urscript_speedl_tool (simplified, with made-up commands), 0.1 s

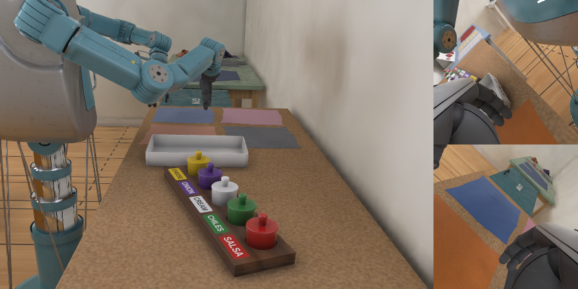R -28 336 1437, 0 100 0, 0 0 100, 45, tips 15 17 124, 21 76 126, 4 77 125. L -218 336 1453, 0 100 0, -1 0 100, 45, tips 15 -17 124, 21 -77 125, 4 -77 125. Base. Camera 458, 1 32 95, 100 -3 0

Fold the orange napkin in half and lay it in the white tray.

right: speedl(in_tool([-0.009, 0.015, 0.108, -0.04, 0.02, 0.08]), a=5)
right: rq_move(135)
right: set_thumb([0.000, 0.000, 0.000])
right: set_index([0.000, 0.000, 0.000])
right: set_middle([0.000, 0.000, 0.000])
left: speedl(in_tool([-0.019, -0.005, 0.113, 0.00, 0.01, 0.06]), a=5)
left: rq_move(134)
left: set_thumb([0.000, 0.000, 0.000])
left: set_index([0.000, 0.000, 0.000])
left: set_middle([0.000, 0.000, 0.000])
set_base([0.000, 0.000, 0.00])
